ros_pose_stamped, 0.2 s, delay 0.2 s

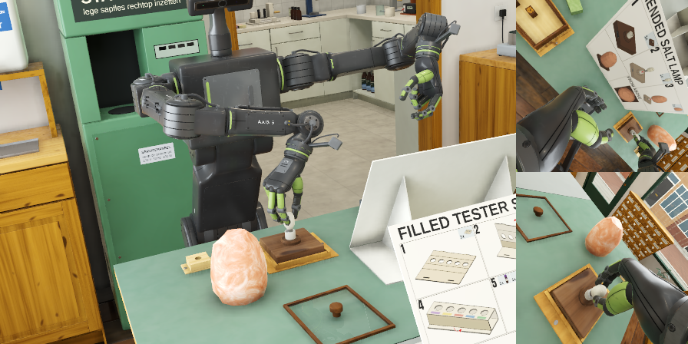R 475 2 95, 0 0 -100, 42 -91 0, 18, tips 15 30 124, 24 62 125, 6 64 125, -10 42 56, -22 42 51. L 430 364 295, 21 -87 -45, -24 -49 84, 40, tips 15 -19 124, 23 -74 125, 7 -74 125, -10 -40 66, -21 -39 60. Base. Camera 1752 -447 676, -91 27 -32, 32 94 -10
right_pose: {position: {x: 0.4749, y: 0.0024, z: 0.0954}, orientation: {x: -0.977, y: -0.215, z: -0.002, w: 0.001}}
right_gripper: {position: 0.0180}
right_thumb: {thumb_x: 0.0149, thumb_y: 0.0301, thumb_z: 0.1239}
right_index: {index_x: 0.0244, index_y: 0.0624, index_z: 0.1253}
right_middle: {middle_x: 0.0058, middle_y: 0.0638, middle_z: 0.1248}
right_ring: {ring_x: -0.0099, ring_y: 0.0424, ring_z: 0.0560}
right_little: {little_x: -0.0218, little_y: 0.0418, little_z: 0.0508}
left_pose: {position: {x: 0.4296, y: 0.3644, z: 0.2947}, orientation: {x: 0.850, y: -0.048, z: 0.155, w: 0.502}}
left_gripper: {position: 0.0399}
left_thumb: {thumb_x: 0.0153, thumb_y: -0.0192, thumb_z: 0.1242}
left_index: {index_x: 0.0235, index_y: -0.0738, index_z: 0.1249}
left_middle: {middle_x: 0.0069, middle_y: -0.0744, middle_z: 0.1251}
left_ring: {ring_x: -0.0097, ring_y: -0.0402, ring_z: 0.0659}
left_little: {little_x: -0.0214, little_y: -0.0387, little_z: 0.0599}
base: {forward: 0.0000, left: 0.0000, turn_left: 0.000}

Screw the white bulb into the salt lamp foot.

right_pose: {position: {x: 0.4740, y: 0.0026, z: 0.0942}, orientation: {x: -0.995, y: -0.099, z: 0.003, w: 0.002}}
right_gripper: {position: 0.0284}
right_thumb: {thumb_x: 0.0150, thumb_y: 0.0240, thumb_z: 0.1241}
right_index: {index_x: 0.0243, index_y: 0.0695, index_z: 0.1253}
right_middle: {middle_x: 0.0059, middle_y: 0.0697, middle_z: 0.1249}
right_ring: {ring_x: -0.0099, ring_y: 0.0414, ring_z: 0.0560}
right_little: {little_x: -0.0215, little_y: 0.0418, little_z: 0.0507}
left_pose: {position: {x: 0.4297, y: 0.3639, z: 0.2956}, orientation: {x: 0.850, y: -0.048, z: 0.155, w: 0.502}}
left_gripper: {position: 0.0405}
left_thumb: {thumb_x: 0.0149, thumb_y: -0.0188, thumb_z: 0.1242}
left_index: {index_x: 0.0234, index_y: -0.0736, index_z: 0.1249}
left_ring: {ring_x: -0.0098, ring_y: -0.0399, ring_z: 0.0654}
left_little: {little_x: -0.0212, little_y: -0.0386, little_z: 0.0599}
